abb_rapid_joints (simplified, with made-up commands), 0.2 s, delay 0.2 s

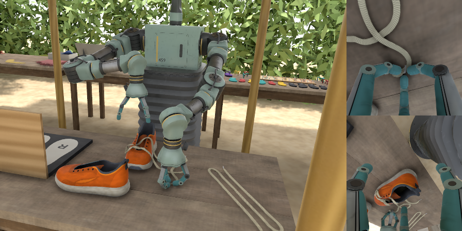R joints 67 29 -78 132 115 -125 30, 353 -83 127, 5 6 -100, -37 93 4, 142, tips 0 -82 146, 71 41 146, -71 41 146. L joints 67 7 -71 33 92 -94 -27, 640 139 -7, 0 0 -100, -15 99 0, 15, tips 0 15 133, 14 -8 132, -13 -8 133. Torso joints 398. Base. Camera 1478 313 535, -93 -19 -32, -22 97 5
T_ROB_R: MoveAbsJ [66.6,29.4,-78.0,132.2,114.7,-125.1,29.9], v10, fine, tool0;
T_ROB_R: g_MoveTo 142.1;
T_ROB_R: Set_thumb [0.0,-81.7,146.3];
T_ROB_R: Set_index [71.2,40.8,146.4];
T_ROB_R: Set_middle [-71.0,40.8,146.3];
T_ROB_L: MoveAbsJ [66.6,6.7,-71.1,33.3,92.4,-94.4,-27.5], v10, fine, tool0;
T_ROB_L: g_MoveTo 15.0;
T_ROB_L: Set_thumb [0.0,15.4,132.6];
T_ROB_L: Set_index [13.6,-7.5,132.3];
T_ROB_L: Set_middle [-13.4,-7.9,132.8];
Set_torso [397.8];
Set_base [0.0,0.0,0.0];

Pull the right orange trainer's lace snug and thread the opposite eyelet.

T_ROB_R: MoveAbsJ [66.6,29.4,-78.0,132.1,114.7,-125.1,29.9], v10, fine, tool0;
T_ROB_R: Set_index [71.2,41.2,145.9];
T_ROB_R: Set_middle [-70.4,40.5,146.2];
T_ROB_L: MoveAbsJ [66.5,6.4,-71.0,32.8,92.2,-94.1,-27.9], v10, fine, tool0;
T_ROB_L: g_MoveTo 14.3;
T_ROB_L: Set_thumb [0.0,15.9,132.3];
T_ROB_L: Set_index [13.0,-7.5,132.2];
T_ROB_L: Set_middle [-13.0,-7.4,132.3];
Set_base [-0.2,0.0,0.0];
